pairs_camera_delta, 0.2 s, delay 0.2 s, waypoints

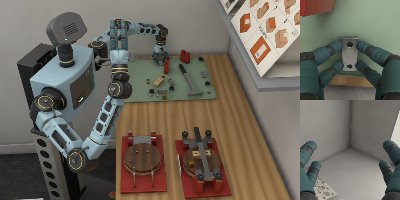R -110 -257 1284, -2 -100 4, 1 -4 -100, 99, tips 19 -58 131, 19 58 131, -19 58 131, -19 -58 131. L 68 -248 2329, 0 78 63, -99 10 -12, 19, tips 19 17 130, 19 -18 131, -19 -18 131, -19 17 130. Base. Camera 1282, 0 -78 -63

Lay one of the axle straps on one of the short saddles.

R: position x=+0 y=+0 z=+0 rotation rx=-0.2 ry=+0.0 rz=-0.2 grip=+1 thumb thumb_x=+0 thumb_y=+0 thumb_z=+0 index index_x=+0 index_y=+0 index_z=+0 middle middle_x=+0 middle_y=-1 middle_z=+0 | L: position x=+0 y=-25 z=-20 rotation rx=+0.0 ry=+0.3 rz=+0.4 grip=-15 thumb thumb_x=+0 thumb_y=-8 thumb_z=-2 index index_x=+0 index_y=+13 index_z=-5 middle middle_x=+0 middle_y=+13 middle_z=-5 ring ring_x=+0 ring_y=-13 ring_z=-5 | base forward=+0 left=+0 turn_left=+0.0
